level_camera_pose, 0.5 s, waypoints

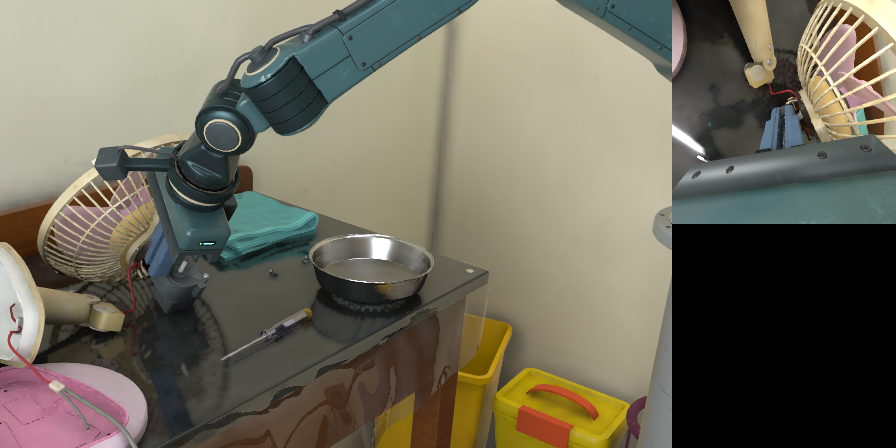R -173 353 814, -40 82 41, -38 -55 75, 6. Camera 426, 1 35 94, 100 -4 0
R457588453460582541462445575006

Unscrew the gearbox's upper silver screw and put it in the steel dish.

R457589453460582541431444545000
